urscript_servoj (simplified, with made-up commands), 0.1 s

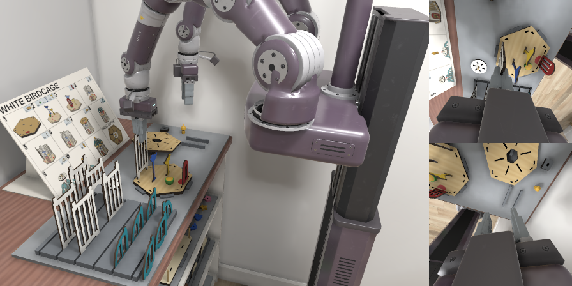R joints 5 26 25 110 0 18 -35, 398 -218 209, 1 0 -100, 50 -87 0, 40. L joints -25 49 22 77 0 32 -65, 470 -4 150, 0 0 -100, -100 0 0, 3. Torso joints 862. Base. Camera 29 847 625, 22 -86 -46, -96 -27 4
right: servoj([0.0834, 0.4567, 0.4450, 1.9157, 0.0006, 0.3161, -0.6042])
right: rq_move(146)
left: servoj([-0.4417, 0.8554, 0.3877, 1.3516, -0.0057, 0.5498, -1.1268])
left: rq_move(246)
set_torso([0.862])
set_base([0.000, 0.000, 0.0000])

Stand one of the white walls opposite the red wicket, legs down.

left: servoj([-0.4423, 0.8627, 0.3891, 1.3469, -0.0058, 0.5452, -1.1259])
left: rq_move(255)
